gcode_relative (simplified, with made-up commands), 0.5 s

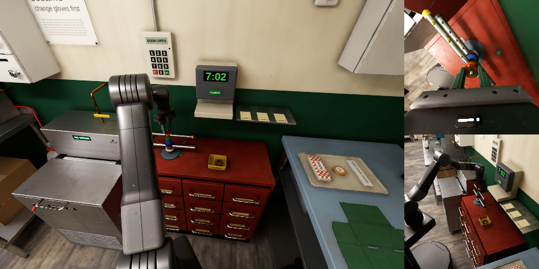R 672 -273 179, 0 0 -100, 33 -95 0, 29. Base. Camera -93 -45 756, 68 -40 -62, -51 -86 0

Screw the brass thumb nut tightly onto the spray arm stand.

G91 G1 X0.0 Y-0.2 Z0.0 A0.0 B0.1 C-10.8 S0.3
